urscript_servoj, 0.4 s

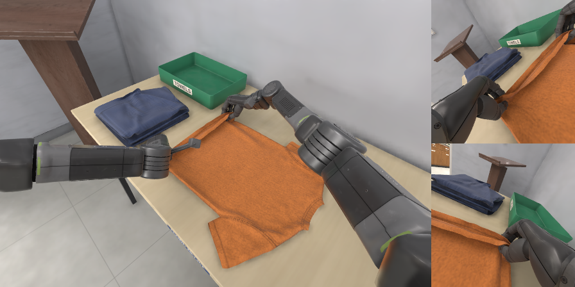R joints 72 20 -55 20 107 -49 -49, 718 -234 31, 8 35 -93, 87 43 24, 0, tips 15 48 122, 22 58 126, 3 56 124, -12 52 121, -27 54 109. L joints 91 15 -117 91 30 -63 117, 577 8 29, 24 -14 -96, -96 -16 -22, 0, tips 16 -47 121, 20 -60 126, 4 -55 124, -12 -53 121, -28 -54 109. Torso joints 274. Base. Head -14 43. Camera 102 -22 564, 67 -18 -72, -25 -97 1
servoj([1.2536, 0.3576, -0.9611, 0.3551, 1.8662, -0.8596, -0.8551]) # right
rq_move(255) # right
set_thumb([0.015, 0.048, 0.122]) # right
set_index([0.022, 0.058, 0.126]) # right
set_middle([0.003, 0.056, 0.124]) # right
set_ring([-0.012, 0.052, 0.121]) # right
set_little([-0.027, 0.054, 0.109]) # right
servoj([1.5916, 0.2609, -2.0381, 1.5886, 0.5253, -1.1011, 2.0417]) # left
rq_move(255) # left
set_thumb([0.016, -0.047, 0.121]) # left
set_index([0.020, -0.060, 0.126]) # left
set_middle([0.004, -0.055, 0.124]) # left
set_ring([-0.012, -0.053, 0.121]) # left
set_little([-0.028, -0.054, 0.109]) # left
set_torso([0.274])
set_base([0.000, 0.000, 0.0000])
set_head([-0.2504, 0.7486])

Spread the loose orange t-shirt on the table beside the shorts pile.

servoj([1.3007, 0.2723, -0.9246, 0.1604, 1.8965, -0.8855, -0.9842]) # right
set_thumb([0.019, 0.068, 0.110]) # right
set_index([0.020, 0.040, 0.118]) # right
set_middle([0.004, 0.049, 0.121]) # right
set_ring([-0.013, 0.052, 0.121]) # right
servoj([1.5947, 0.2554, -2.0610, 1.5757, 0.5105, -1.0868, 2.0627]) # left
set_thumb([0.019, -0.067, 0.111]) # left
set_index([0.020, -0.042, 0.118]) # left
set_middle([0.004, -0.049, 0.121]) # left
set_base([0.000, 0.000, -0.0001])
